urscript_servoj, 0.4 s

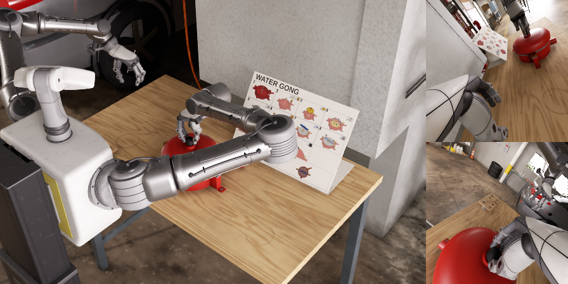R joints 88 56 -81 125 101 -44 -11, 509 -18 153, 0 -1 -100, -6 100 -1, 20, tips 16 33 134, 27 70 135, 7 69 135, -11 46 61. L joints 105 87 -112 100 138 -45 -51, 608 402 178, 0 0 -100, -49 87 0, 49, tips 13 -18 134, 25 -84 135, 7 -83 135, -11 -43 71. Torso joints 676. Base. Camera -487 -1056 1273, 57 54 -62, 66 -75 -3
servoj([1.5322, 0.9759, -1.4085, 2.1752, 1.7582, -0.7760, -0.1845]) # right
rq_move(205) # right
set_thumb([0.016, 0.033, 0.134]) # right
set_index([0.027, 0.070, 0.135]) # right
set_middle([0.007, 0.069, 0.135]) # right
set_ring([-0.011, 0.046, 0.061]) # right
servoj([1.8240, 1.5220, -1.9524, 1.7472, 2.4138, -0.7920, -0.8918]) # left
rq_move(134) # left
set_thumb([0.013, -0.018, 0.134]) # left
set_index([0.025, -0.084, 0.135]) # left
set_middle([0.007, -0.083, 0.135]) # left
set_ring([-0.011, -0.043, 0.071]) # left
set_torso([0.676])
set_base([0.000, 0.000, 0.0000])

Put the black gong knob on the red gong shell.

servoj([1.3828, 0.9636, -1.3458, 2.3922, 0.9790, -1.0446, 0.9776]) # right
rq_move(242) # right
set_thumb([0.018, 0.055, 0.126]) # right
set_index([0.024, 0.057, 0.132]) # right
set_middle([0.006, 0.057, 0.130]) # right
set_ring([-0.011, 0.046, 0.060]) # right
servoj([1.8324, 1.5252, -1.9515, 1.7463, 2.4137, -0.8011, -0.8878]) # left
set_thumb([0.014, -0.018, 0.134]) # left
set_index([0.026, -0.084, 0.135]) # left
set_middle([0.007, -0.084, 0.135]) # left
set_torso([0.671])
set_base([0.000, 0.000, -0.0002])
